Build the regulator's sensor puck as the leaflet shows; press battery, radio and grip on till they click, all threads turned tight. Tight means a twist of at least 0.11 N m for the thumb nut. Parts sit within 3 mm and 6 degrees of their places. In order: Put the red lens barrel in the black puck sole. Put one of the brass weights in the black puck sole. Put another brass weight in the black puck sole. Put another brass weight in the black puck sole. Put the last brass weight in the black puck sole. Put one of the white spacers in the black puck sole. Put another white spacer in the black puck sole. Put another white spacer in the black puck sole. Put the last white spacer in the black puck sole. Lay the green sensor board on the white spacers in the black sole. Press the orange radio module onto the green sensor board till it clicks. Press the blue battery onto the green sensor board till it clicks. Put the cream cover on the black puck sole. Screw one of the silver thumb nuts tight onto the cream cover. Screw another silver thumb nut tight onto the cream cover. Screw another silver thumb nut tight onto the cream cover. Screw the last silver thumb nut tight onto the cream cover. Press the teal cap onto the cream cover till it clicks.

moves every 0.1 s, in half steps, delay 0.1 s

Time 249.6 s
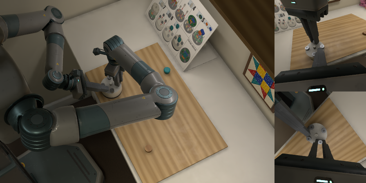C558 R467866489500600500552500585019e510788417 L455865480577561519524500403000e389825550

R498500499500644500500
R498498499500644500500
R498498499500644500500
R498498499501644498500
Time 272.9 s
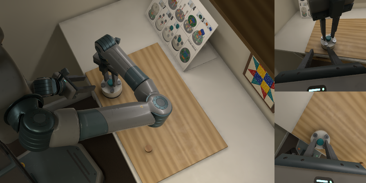C558 R459862488500600500582500442038e506802418 L435857484555567549567500425060e348870487

R511408483500500500532e527426495
R520408469e530424481
R527416461e533416468
R532436454e535420453
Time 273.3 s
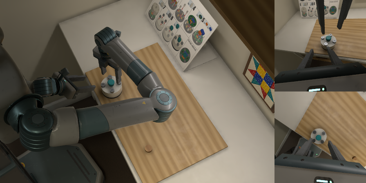C558 R461847485500600500581500442070e509792417 L435857484555567549567500425060e348870487

R533454452
R529474457
R522488465
R512496479
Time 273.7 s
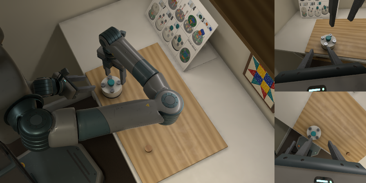C558 R466840477500600501582501442070e514782409 L435857484555567549567500425060e348871487

hold
hold
hold
hold
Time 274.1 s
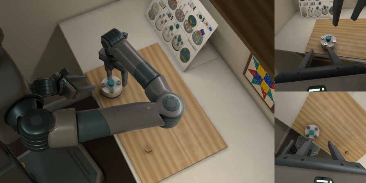C558 R468840476500600500582501442070e515781406 L435857484555567549567500425060e348871487

hold
hold
R497498501
hold
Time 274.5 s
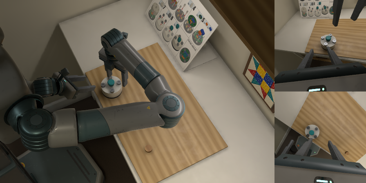C558 R468840476500600500582500442070e515781406 L435857484555567549567500425060e348871487

hold
hold
hold
hold
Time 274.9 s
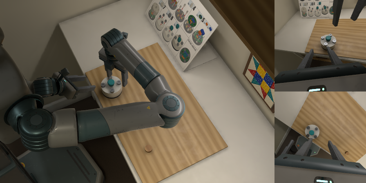C558 R468840476500600500582500442070e515781406 L435857484555567549567500425060e348871487

done
